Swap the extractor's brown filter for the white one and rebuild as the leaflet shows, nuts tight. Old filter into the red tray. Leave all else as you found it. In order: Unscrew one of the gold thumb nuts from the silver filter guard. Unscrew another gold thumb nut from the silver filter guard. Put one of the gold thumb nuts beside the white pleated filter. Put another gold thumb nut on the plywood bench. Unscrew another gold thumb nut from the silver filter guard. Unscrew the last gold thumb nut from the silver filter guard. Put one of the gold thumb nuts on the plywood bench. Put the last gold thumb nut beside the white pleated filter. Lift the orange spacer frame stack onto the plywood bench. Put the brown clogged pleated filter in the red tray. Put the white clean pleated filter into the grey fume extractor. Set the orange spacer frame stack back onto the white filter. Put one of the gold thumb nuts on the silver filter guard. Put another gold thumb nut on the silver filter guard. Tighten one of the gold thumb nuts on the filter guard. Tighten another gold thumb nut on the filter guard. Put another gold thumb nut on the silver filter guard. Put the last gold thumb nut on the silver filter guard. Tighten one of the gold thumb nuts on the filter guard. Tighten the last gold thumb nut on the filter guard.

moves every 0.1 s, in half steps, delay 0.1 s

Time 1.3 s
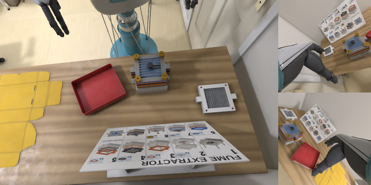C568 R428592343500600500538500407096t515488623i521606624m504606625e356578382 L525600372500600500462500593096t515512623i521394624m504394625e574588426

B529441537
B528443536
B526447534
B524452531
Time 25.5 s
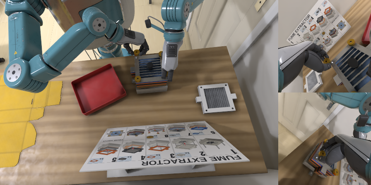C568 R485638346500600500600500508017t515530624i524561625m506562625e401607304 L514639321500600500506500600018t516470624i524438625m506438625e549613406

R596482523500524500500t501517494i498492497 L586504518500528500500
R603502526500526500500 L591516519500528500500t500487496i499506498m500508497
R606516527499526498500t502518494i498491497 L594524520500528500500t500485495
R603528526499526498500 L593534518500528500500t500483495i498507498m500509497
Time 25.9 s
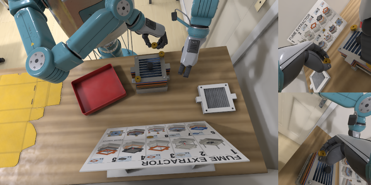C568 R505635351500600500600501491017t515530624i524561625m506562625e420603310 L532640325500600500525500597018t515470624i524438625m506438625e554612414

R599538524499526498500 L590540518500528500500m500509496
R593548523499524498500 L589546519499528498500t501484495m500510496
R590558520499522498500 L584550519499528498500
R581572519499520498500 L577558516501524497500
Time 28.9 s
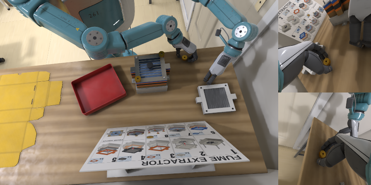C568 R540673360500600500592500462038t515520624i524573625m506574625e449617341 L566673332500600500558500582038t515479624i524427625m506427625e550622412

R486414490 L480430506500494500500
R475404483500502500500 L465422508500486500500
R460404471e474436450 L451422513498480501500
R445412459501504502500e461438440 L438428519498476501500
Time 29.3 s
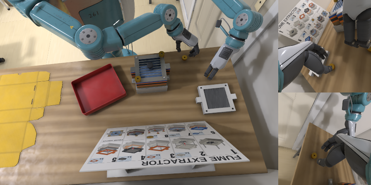C568 R537657358501600500592499461038t515520624i524573625m506574625e448609335 L563660333501600500554499584038t515479624i524427625m506427625e554618418

R434422450499504503500e447440437 L428434521501472502500
R426434445501504502500e437452436 L420442521501468502500
R420442443500504500500e429462439 L416446521499468503500
R416454440500506500500e424476442 L413454523499466503500
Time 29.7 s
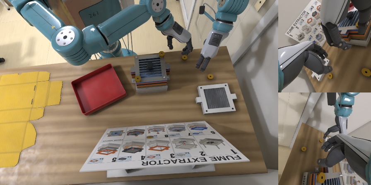C568 R524641348500600500591500459038t515520624i524573625m506574625e437597322 L549646337501600500536500593038t515479624i524427625m506427625e558615428

R415460436501506502500e417482446 L413458523501466502500
R411470434501504502500 L411464525501464502500
R409478433501504502500 L413468523500464500500
R409490433499506503500 L417478523501466502500
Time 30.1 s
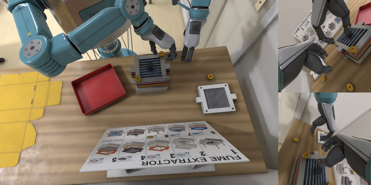C568 R507632335501600500590499456038t515520624i524573625m506574625e420593310 L531637342501600500512500599038t515479624i524427625m506427625e559612430

R413500435499506503500 L422486520499470503500
R426510445 L435494518499474503500e490492466
R445520459501502502500 L449502514500480500500e491494468
R468524476500502500500 L466508510500486500500
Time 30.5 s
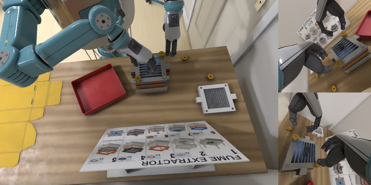C568 R489631322500600500588500453038t515520624i524573625m506574625e401593304 L515634346500600499490501600038t515479624i524427625m506427625e558610423

R485524488 L482514505501492502500
R495516496 L492510503
hold
hold
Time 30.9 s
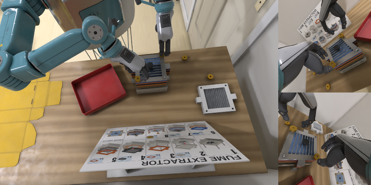C568 R484636319500600500588500452038t515520624i524573625m506574625e395596303 L510636347500600500483500599038t515479624i524427625m506427625e556611420

R502502499t500501500i499499500m500499500 L499504498t500499500m500501500
R502518499t500502500 L499520498t500498500i499501500
R500536500501502502500t501508499i499496499m500496499 L500538500t500492499i499504500m500504499
R500546500t500502500i500499500m500499500 L501546502t500498500i500501500m500501500
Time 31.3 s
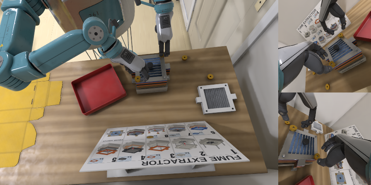C568 R484637319500600500588500452037t515521624i524572625m506573625e395597303 L509637347500600500483500599037t515479624i524427625m506428625e556612420

R497544502t501507499i500496500m500496499 L501544504t500493499i500504500m500504499
R486528511t500498500i501501500m500500501 L498528518t500503500i501500500m500499500
R476510522 L502510532m500499500
R490500540t499496501m500501500 L523500532i500499500
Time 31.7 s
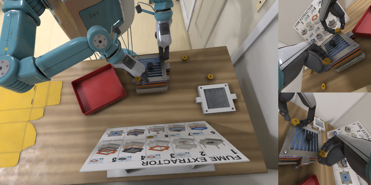C568 R483645320500600500587501451028t516526624i524569625m506570625e394601303 L510646349500600500483500599028t515473624i524430625m506430625e556616423

R510500548i499497500 L542500520
R538502518i499496500m501492498 L532502479i497508499m500504499
R553502468m500489498 L504500440i497511499m500501500
R531502442m500496499 L476500437502500499500i499504499
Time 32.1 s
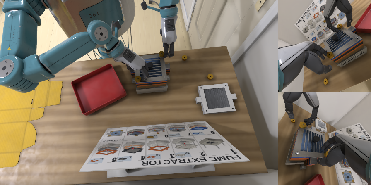C568 R485645325500600500587500451035t515522624i524571625m506573626e398601303 L515646351500600499483501599035t515477624i524427626m506429625e558616429

R499500448m500500501 L464500466i501500500e483496452
R483498456i500501500m500501500 L455498486t503496500i501498500
R475500454t493505499m500501500 L450500489t507492500
R452500474t492510499 L458500520t508489500
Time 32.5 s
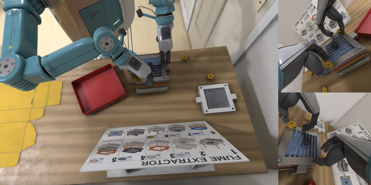C568 R488645317499600501587501452040t522515625i524570625m506570625e398601303 L509646344500600501484500599041t509485624i524430625m506429625e554616418

R437500513t493513498 L477500560t505490499
R462498548t499504499 L512498562t500498500
R502498558t501499500 L543498534t499502500
R527502564i501496499 L566502517
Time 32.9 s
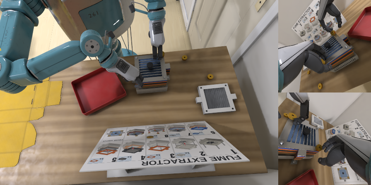C568 R478645316500600499587500451032t513525624i523575626m506571625e388601302 L504645351500600499484501599033t517475624i524429625m507425626e555617420

R533502565i501490499 L567502516t499502500m499509498
R542502525i500489499 L537500480m499508498
R551502469i500497500m501490498 L503500438i498510499m500502500
R531502442i500501500m500497499 L476502437i499504500m500499500
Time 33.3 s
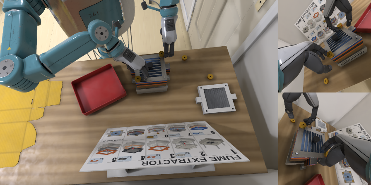C568 R485645326500600500587500451033t515523624i524570625m506573626e398602303 L515645351500600500483500599034t516477624i524427625m506430625e558616429

R502500451 L464500466i500501500e486498452
R484498458m500501500 L455498486t503496500i500499500m500499500
R476500451t493505499 L452500488t507493500
R452502474t492508499 L458500520t508489500
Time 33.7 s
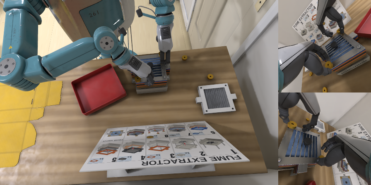C568 R489645317499600501588501452039t523516625i524571625m506570625e398602303 L509646344500600501484500599041t509485624i524430625m506429625e554616418

R437500513t492512498 L477500560t505490499
R462498548t498504500 L512498562t501498500
R503498556t501500500 L545498535t499502500
R527502564 L567502519t498503500
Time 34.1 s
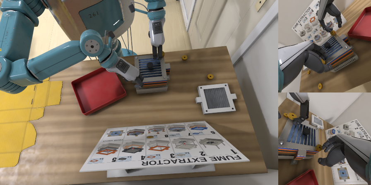C568 R478645316500600499587500450033t513524624i523574626m506571625e388602302 L504645351500600499484501599032t517474624i524429625m507425626e555617420

R531502566i501490499 L567504516m498509498
R544500527i500490499m501496500 L539502479m499509498
R552502471i500497500m501490499 L503500438i498510499m500502500
R531502442i500501500 L476500437m500499501
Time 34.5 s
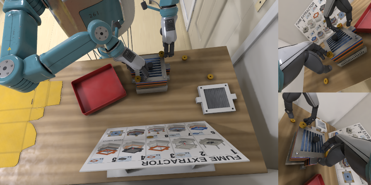C568 R485645326500600500587500451033t515523624i524570625m507574626e398602303 L515645351500600500483500599034t515477624i524427625m506430625e558616429

R501502450m500499500 L464502466i500501500e484498453
R483498456t497501500 L457498485
R477500453m500501500 L452500488t507493500i501499500
R452502474t492507500 L458500520t508490500
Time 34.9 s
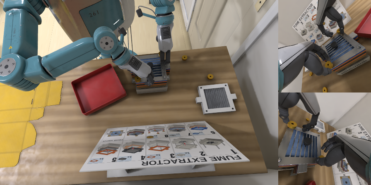C568 R488645317499600501588501452039t523516625i524571625m507570625e398602303 L509645344500600501484500599040t509485624i523430625m506429626e554616418

R436500511t492512499 L476500559t505490499i500499500
R461498547t498504500 L512498562t501498500
R504496557 L545500535t499501500
R528502565t502499500 L567504519t498502500
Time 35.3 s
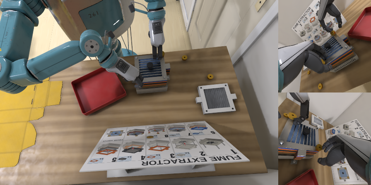C568 R478645316500600499587500451033t513524624i523574626m507570625e388602302 L504645351500600499484501599033t517475624i524429625m507425627e555617420

R534502566i501490499 L570504516m498509498
R544502527t501499500i500490499 L539502479t499501500m499508497
R551500469i500497500m500490498 L503500438i498510499m500502499
R531502442i500501500m500497499 L475500435i500504500
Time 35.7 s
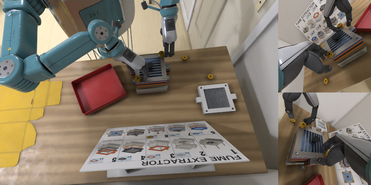C568 R485645326500600500587500451033t515523625i524570625m507573626e398602303 L515645351500600500483500599034t515477624i524427625m506430625e558616429

R501502450 L464500466i500501500m501499501e484498450
R483498456m500501500 L455498486i500499500m500499501
R477500453t493504499 L450500489t508493500
R452502474t492508498 L458500520t509490500
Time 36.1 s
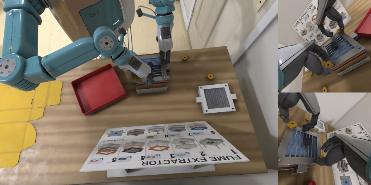C568 R488645317499600501588501452040t523516625i524571625m507570625e398602303 L509645344500600501483500599040t509485624i524430625m506430625e554616418

R437500513t492512498 L477500560t505491499
R462498548t498504499 L512498562t500498500
R503498556t500500501 L543498534t498501500
R527502564t502499501 L567502519
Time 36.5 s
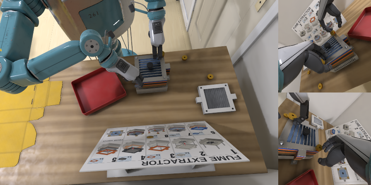C568 R478645316500600499587500450033t513524624i523574626m507571625e389602302 L504645351500600499484501599033t517475624i524429625m507425627e555617420

R533502565i501490499 L569502517m499509497
R544502527i500489499 L539502479m499509497
R552502471i500497500m500490498 L505502437i498510499m500502499
R531502442i500501501m500496500 L475502435i500504500m500499501e482498435
